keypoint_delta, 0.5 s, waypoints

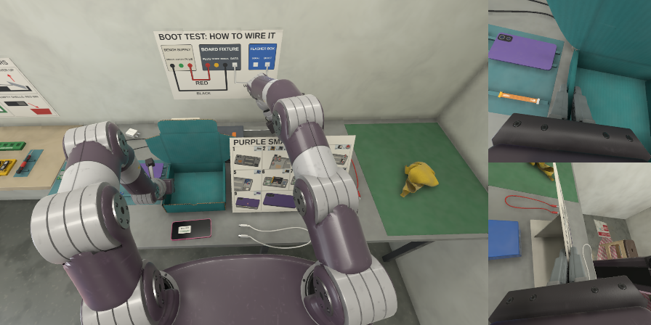R 173 597 502, 56 72 -41, 2 -51 -86, 7. L -298 783 459, -4 79 61, 100 0 5, 13. Base. Head -3 54. Camera 846, 0 81 58, 100 0 0

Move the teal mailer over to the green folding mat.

R505470482500496493500503505 L497477493488500499514500500 B500500500 E501500
